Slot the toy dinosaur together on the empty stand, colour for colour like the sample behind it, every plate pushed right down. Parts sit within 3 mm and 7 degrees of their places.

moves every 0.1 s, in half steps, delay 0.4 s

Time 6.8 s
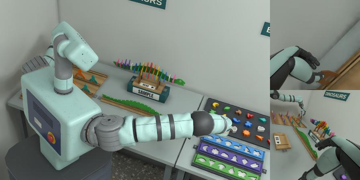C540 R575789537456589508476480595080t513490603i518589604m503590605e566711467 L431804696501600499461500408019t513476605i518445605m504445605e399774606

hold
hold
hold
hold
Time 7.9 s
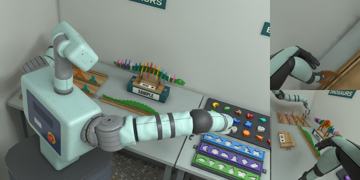C540 R576790537455589503471483594080t513490603i518589604m503590605e566712471 L431804696501600500461500408019t513476605i518445605m504445605e399774606

L500496498e495494505
Le479486507
Le467478510
hold
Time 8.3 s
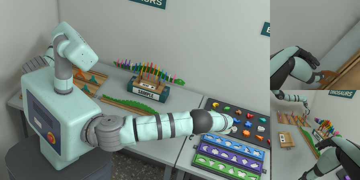C540 R576790537455589503471483594080t513490603i518589604m503590605e566712471 L431803695501600500461500408019t513476605i518445605m504445605e399774606

Le491492505
hold
hold
hold
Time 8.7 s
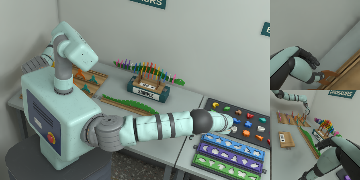C540 R576790537455589503471483594080t513490603i518589604m503590605e566712471 L431803696500600500461500408019t513476605i518445605m504445605e395771607

L488498504
L481502509
L485510506500498502500
L492518501
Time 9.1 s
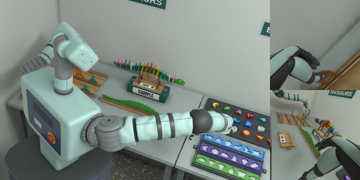C540 R576790537455589503471483594080t513490603i518589604m503590605e566712471 L431803696501600500461500408019t513476605i518445605m504445605e393771607

L496524499
L500526498t500496500i500503500m500503500
L499524496t500497500i500501500m500501500
L499520496t500493498i500504499m500502499
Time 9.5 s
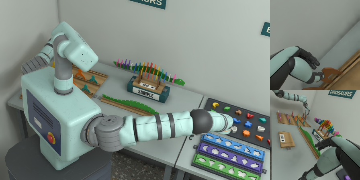C540 R576790537455589503471483594080t513490603i518589604m503590605e566712471 L428805697500600500462500408019t513476605i518445605m504445605e393770608

L500516498t500497500i500503500m500504500
L500510498t500496499i500503500m500501500
L500504498t500501500i500501500m500501500
Lt500499500i500501500
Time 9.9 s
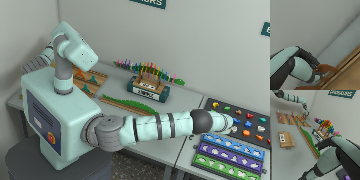C540 R576790537455589503471483594080t513490603i518589604m503590605e566712471 L428811697500600500462500408015t513474605i518447605m504447605e394771607

Lt500496499i500503499m500502499
Lt500497500i500503500m500504500
Li500504500
Lt500498501m500503501
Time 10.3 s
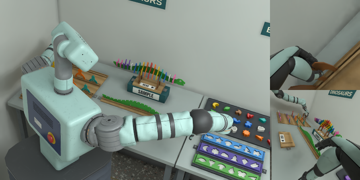C540 R576790537455589503471483594080t513490603i518589604m503590605e566712471 L428814697500600500462500408008t513470604i518450605m504449605e394772607

Li500504500m500504500
Lt500502500i500499500m500505500
Li500499500m500505500
Lt500495498i500502499m500500499
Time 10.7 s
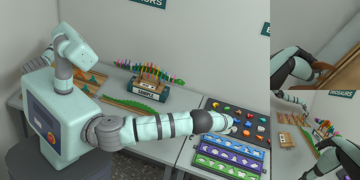C540 R576790537455589503471483594080t513490603i518589604m503590605e566712471 L428814697500600500462500408004t513468604i518452605m504452605e395772607

Lt500491498i500505499
hold
Lm500501500
Lt501495498m500502499
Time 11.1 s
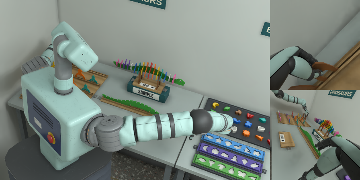C540 R576790537455589503471483594080t513490603i518589604m503590605e566712471 L428814697500600500462500408003t513470605i518453605m504455606e395772607

hold
Li499504498
L499494496
L499480496
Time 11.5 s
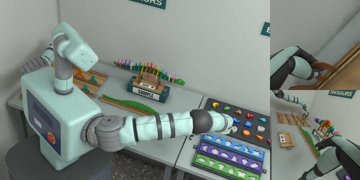C540 R576790537455589503471483594080t513490603i518589604m503590605e566712471 L428814697500600500462500408001t513467604i518454606m503453605e395772607

L499466496502502500500
L505454489502504498500
L511448478502506498500
L523450461501512496500
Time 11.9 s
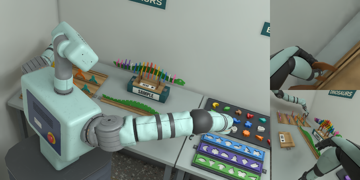C540 R576790537455589503471483594080t513490603i518589604m503590605e566712471 L428814697500600500462500408001t513467604i518455605m503454605e394772607

L535454443501518492500
L545462425503524490500
L551472414505528489500
L555480410503530490500
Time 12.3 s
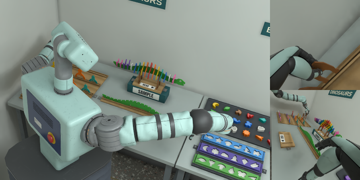C540 R576790537455589503471483594080t513490603i518589604m503590605e566712471 L430804694501600501458501409001t513467604i517454605m503454605e391772606

L555484410502530488500e489528465
L556490408502530488500e495530464
L556494408502532488500e496526466
L557498410502532488500e498524468
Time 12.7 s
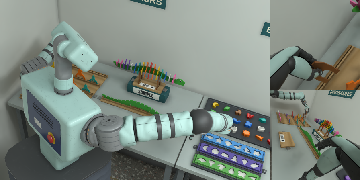C540 R576790537455589503471483594080t513490603i518589604m503590605e566712471 L442797675509600503440508420001t513467604i517454605m503454605e384777598

L557500410502530488500e502524467
L556502408504530487500e506526467
L556504408504532487500e508524469
L557504410502532488500e512524470
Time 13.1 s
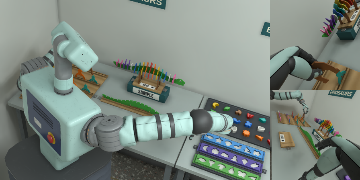C540 R576790537455589503471483594080t513490603i518589604m503590605e566712471 L453796658517598503426515434001t513467604i517454605m503454605e383782592

L557506410502530488500e516522470
L557508410502530488500e518522469
L557508410504532487500e520522471
L555510410505532489500e523520473
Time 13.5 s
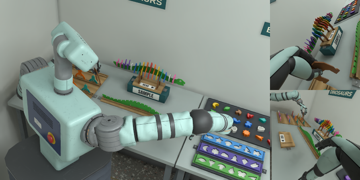C540 R576790537455589503471483594080t513490603i518589604m503590605e566712471 L466797638526596502415524453001t513467604i517454605m503454605e383788584

L555510412503530490500t500495499m500501500e525520473
L555510412502530488500e527518472
L555512412502530488500e529518472
L555514412505530489500e531516474
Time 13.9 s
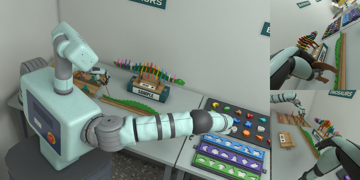C540 R576790537455589503471483594080t513490603i518589604m503590605e566712471 L479799618535594498409533475001t513467604i517454605m503454605e387793577

L555516414505530489500e533514475
L553518414503530490500e533512477
L553518416502528488500e536512479
L550518421505526489500e536510481
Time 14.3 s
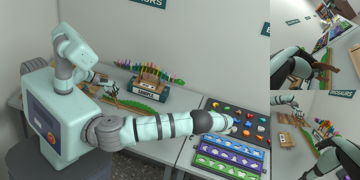C540 R576790537455589503471483594080t513490603i518589604m503590605e566712471 L492802599541591492409541497001t513467604i517455605m503453605e393797571

L543518428503524492500e534506485
R498496500 L535518441503522492500
L526516454503516494500e519500504
L518514469501510496500e510498513
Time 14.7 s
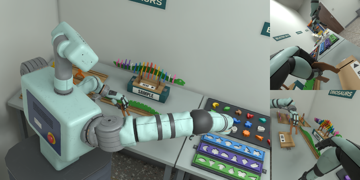C540 R576790537455589503471483594080t513490603i518589604m503590605e566712471 L504807580546587485414548518001t512467604i517455605m503453605e400800565

L508512483500506498500e504498516
L501504494
hold
L498498500
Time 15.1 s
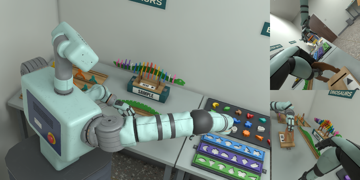C540 R576790537455589503471483594080t513490603i518589604m503590605e566712471 L512811567548586481420552531001t512467604i517455605m503453605e406801563

hold
hold
hold
hold
hold
